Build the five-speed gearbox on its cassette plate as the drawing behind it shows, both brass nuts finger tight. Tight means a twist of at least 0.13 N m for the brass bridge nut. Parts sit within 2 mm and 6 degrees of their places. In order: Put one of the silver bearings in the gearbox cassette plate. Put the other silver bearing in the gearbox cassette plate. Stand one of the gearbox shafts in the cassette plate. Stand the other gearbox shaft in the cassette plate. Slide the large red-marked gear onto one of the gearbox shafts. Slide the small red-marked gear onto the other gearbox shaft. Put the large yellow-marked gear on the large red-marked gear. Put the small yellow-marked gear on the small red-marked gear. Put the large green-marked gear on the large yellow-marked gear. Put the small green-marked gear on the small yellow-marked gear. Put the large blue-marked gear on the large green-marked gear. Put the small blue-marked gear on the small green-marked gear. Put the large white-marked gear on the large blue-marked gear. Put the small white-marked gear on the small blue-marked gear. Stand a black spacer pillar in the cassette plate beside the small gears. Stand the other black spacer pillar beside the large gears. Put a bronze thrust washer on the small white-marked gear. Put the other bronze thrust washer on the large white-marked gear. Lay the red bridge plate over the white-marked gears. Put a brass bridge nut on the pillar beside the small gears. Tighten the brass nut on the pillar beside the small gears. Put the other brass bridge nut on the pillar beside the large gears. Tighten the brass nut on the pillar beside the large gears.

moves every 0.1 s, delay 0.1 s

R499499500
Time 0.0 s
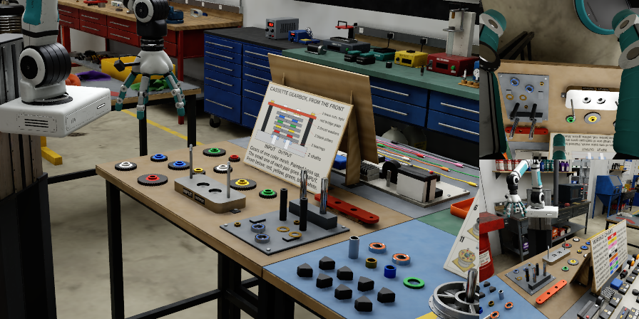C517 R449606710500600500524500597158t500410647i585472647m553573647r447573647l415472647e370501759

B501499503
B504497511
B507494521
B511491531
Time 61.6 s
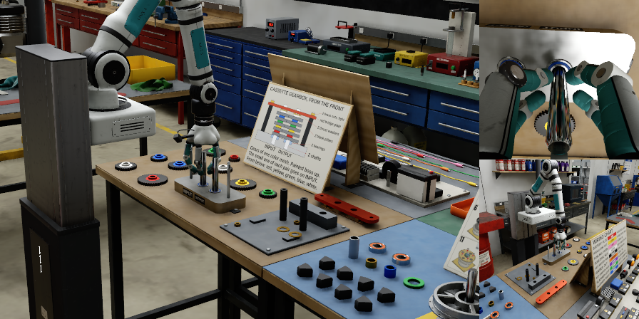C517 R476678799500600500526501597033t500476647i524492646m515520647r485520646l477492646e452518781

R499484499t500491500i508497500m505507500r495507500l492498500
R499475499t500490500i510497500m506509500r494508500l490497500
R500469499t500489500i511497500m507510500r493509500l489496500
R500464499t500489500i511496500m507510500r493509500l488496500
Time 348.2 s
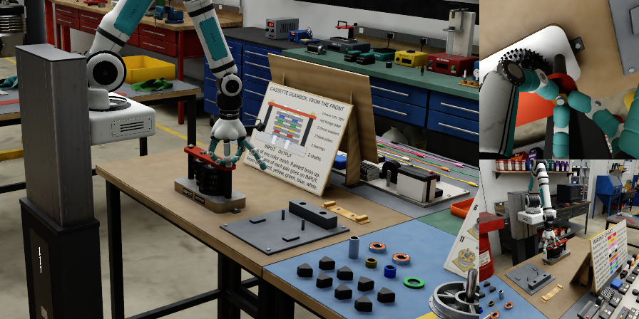C517 R497666771500600500430500429014t500486633i609465631m514509633r494513631l390464630e452512759

hold
hold
Rt500509493i501499499m491494493r504492494l499500499
Rt500500499i501500500m500499500r500499500l500499500
Rt500499500i500501500m500501500r500501500l499500500
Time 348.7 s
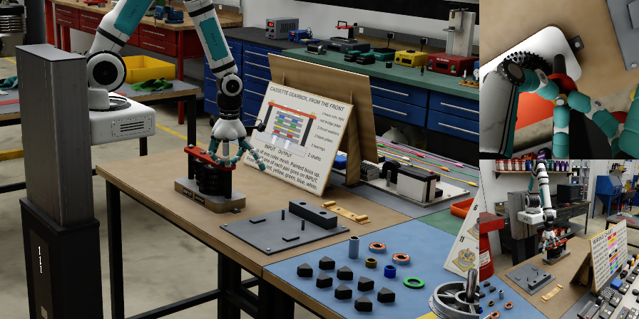C517 R497665771500600499427500431014t500486633i609464631m514509633r494513632l390464630e452512759

R500500498i499500500m501501500l499500500
Rt500499500r500500499l501501500
Rt500498500m501501500r500501500l501500500
Rt500494500m502504500r497504500
Rt500492500i504499498m501507500r494506500l498499499
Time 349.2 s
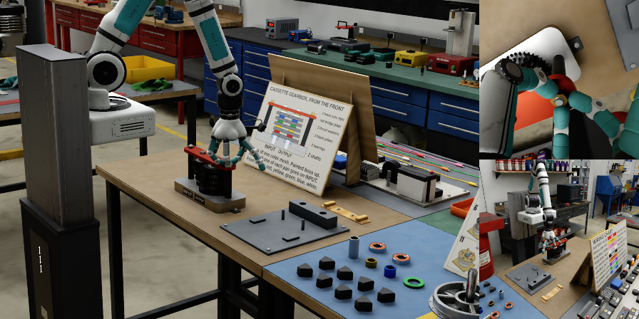C517 R497665770500600499427500431017t500484633i607465632m515510633r493515632l391465631e452512759

Rt500495500i502500500m499507500l497499499
Ri504499498r496501501
Ri501500500l499500500
Ri502499499
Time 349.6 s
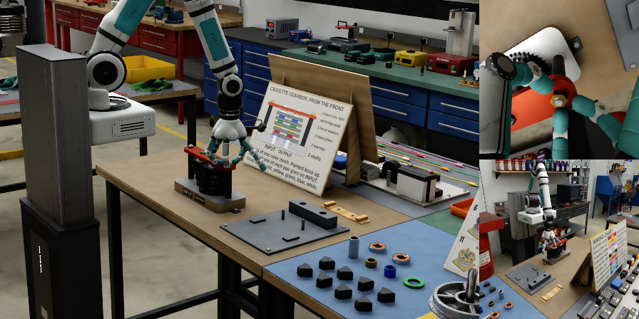C517 R497666770500600499427500431029t500477633i611464631m514517633r487520632l387463629e452512759

Rm499501499
hold
hold
R499487499t500497500i501500499m502503500r498502500
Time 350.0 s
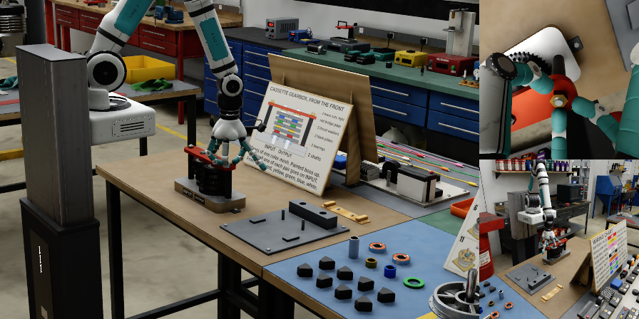C517 R497666770500600499427500431029t500477633i612464630m513518633r487519633l388464630e452512759

R499473499t500493500m504506500r496505500
R499462499t500491501m506508501r494508501
R499457499t500490505i502499498m507509505r494509505
R500455499t500491506m506508507r494508507
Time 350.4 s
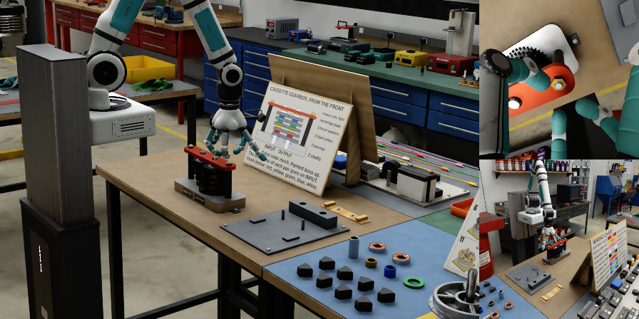C517 R497656770500600500427500431041t500471633i611464631m517523633r483523633l388464630e443507757

R500457500
R500462500
R500470499t500498502
R500484499t500500501
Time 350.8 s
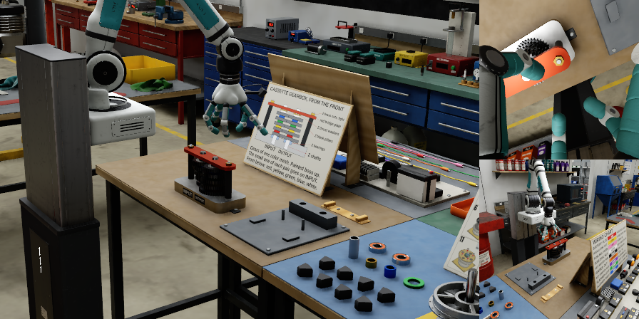C517 R497637770501600500427500431060t500462639i613463629m522531639r478530640l388464630e427502753

R500495499
hold
hold
hold
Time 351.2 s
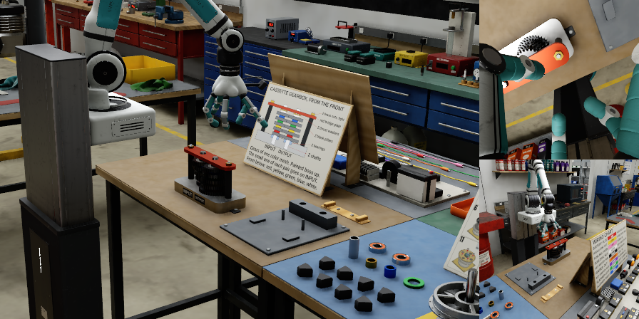C517 R497633770500600499427500431060t500462640i613463629m523531639r477531640l388464630e424502752

hold
hold
hold
hold
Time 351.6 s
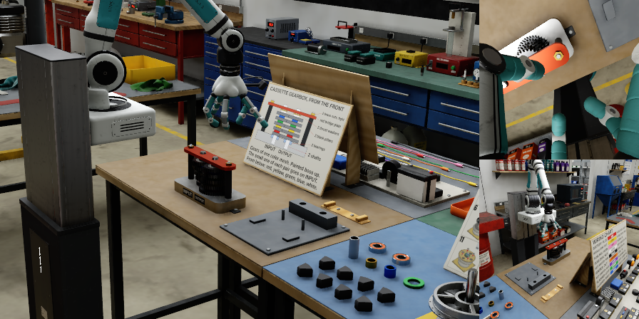C517 R497633770500600499427500431060t500462640i613463629m523531639r477531640l388464630e424502752

hold
hold
hold
hold
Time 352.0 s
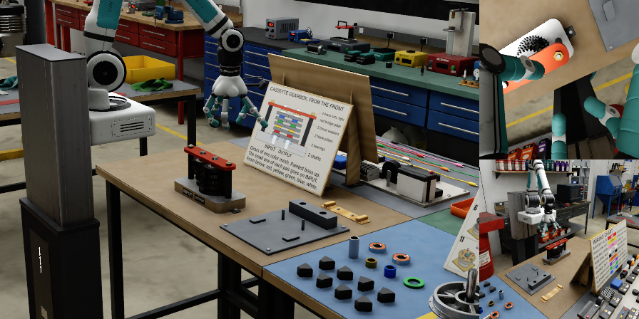C517 R497633770500600499427500431060t500462640i613463629m523531639r477531640l388464630e424502752

done
